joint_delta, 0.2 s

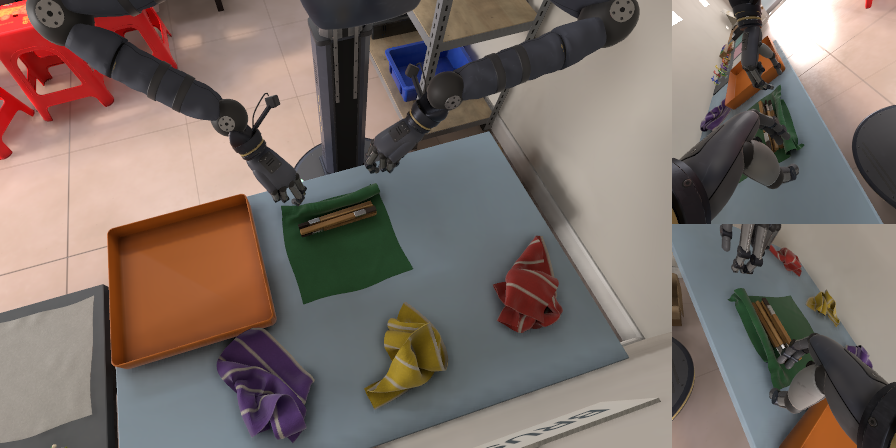R joints 37 82 -89 130 13 -27 52, 325 -260 64, 0 1 -100, 82 58 1, 40, tips 15 19 124, 24 75 125, 6 74 125, -10 41 66, -21 39 59. L joints 66 32 -104 119 51 -41 12, 331 -19 89, -1 0 -100, -10 100 0, 40, tips 15 -19 124, 23 -74 126, 7 -74 125, -10 -40 66, -21 -39 60. Torso joints 765. Base. Camera 829 -262 847, -44 10 -89, 28 96 -3

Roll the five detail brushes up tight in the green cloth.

R520498488490557520430499t500500500i500500500m500500500r500500500l500500500 L500495498494504503494499t500500500i500500500m500500500r500500500l500501499 B500500500
